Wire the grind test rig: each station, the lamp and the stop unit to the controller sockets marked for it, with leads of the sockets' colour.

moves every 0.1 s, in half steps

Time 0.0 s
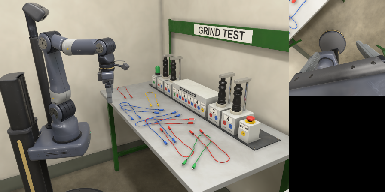C522 R455603510501600499510499401110e382543552

hold
B503498503
B511494510
B523488520
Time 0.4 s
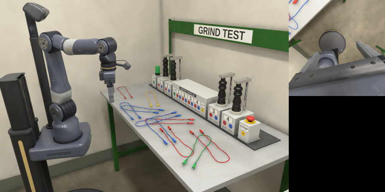C522 R457603510501600499512499401110e384543551

B535483529
B544478537
B550475542
B555473547
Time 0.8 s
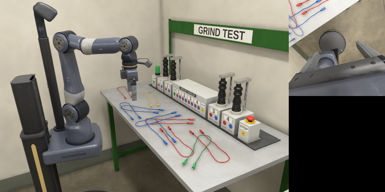C522 R484603514501600500524499403110e403543547

B557473548
B557473548
B553474545
B548477541
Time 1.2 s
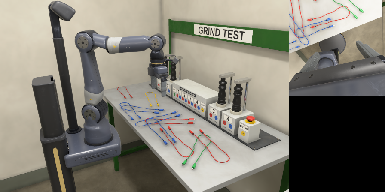C522 R514603523501600500537499407110e429543544

B540480535
B530484526
B520489517
B510495508
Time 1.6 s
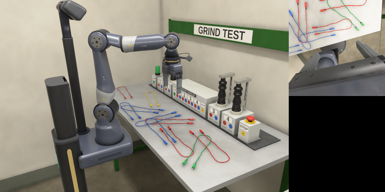C522 R528603529500600500544500410110e444543544

hold
hold
hold
hold
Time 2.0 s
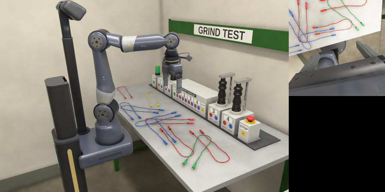C522 R528603529501600500544499410110e445543544

hold
R500508500e500508500
R500522500e500522500
R500536500e500536500
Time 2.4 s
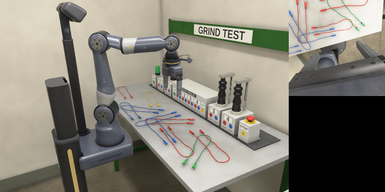C522 R528606529501600500544499410110e445545544

R500546500e500542500
R498552500e500542500
R498548498e500542500
R500540498e500542500
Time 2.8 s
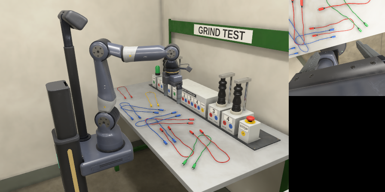C522 R528617529501600500544499410110e445554544

R500538500e500542500
R500540500e500542500
R500540500e500542500
R500532500e500542500
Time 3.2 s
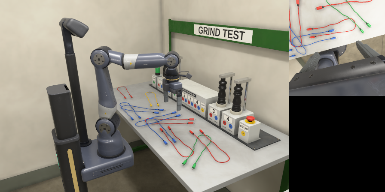C522 R528626529501600500544499410110e445563544

R500516500e500530500
hold
hold
hold
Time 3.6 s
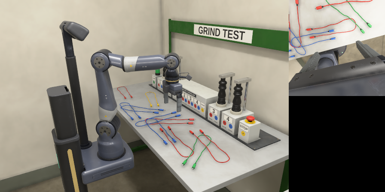C522 R528627529501600500544499410110e445567544

hold
R502504502500500500460
R508510517500502498460
R519518536502506496460
R530528559505512492460
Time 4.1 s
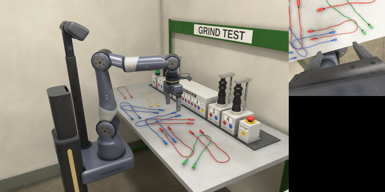C522 R529629532502600500543499410091e445567544

R541540578505516488460
R545544591506518484460
R549546595506520484460
R549546595506520484468
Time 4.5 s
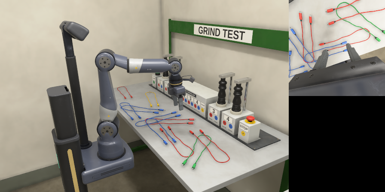C522 R539638552512599503530499404051e450567545

R549546593506520484500
R547544591504518482500
R547546593504518482500
R547544593504518484500
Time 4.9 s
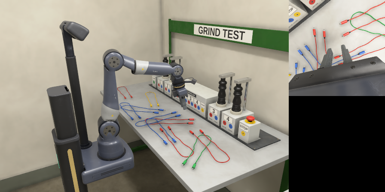C522 R549647569522597503518499402028e458568549

R549546593504520484500
R550546589502520482500
R546548587502518482500
R539560576502518484500
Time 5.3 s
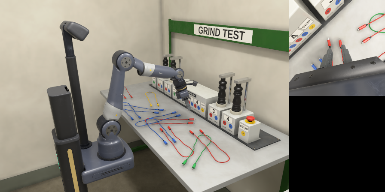C522 R560658591535594500501499400028e469572558

R531570557501516486500
R519562532501510488500
R507546511501506492500
R500524500
